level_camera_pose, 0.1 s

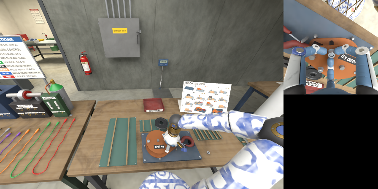R 179 674 340, 1 100 1, -100 1 0, 24, tips 0 -19 132, 17 9 132, -18 10 133. Base. Camera 745, 0 60 80, 100 0 0
R545669335501600501400501500024t500500500i500500500m500500500 B500500500

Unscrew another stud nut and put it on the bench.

R545669335500600501413500550025t500499501i501501500
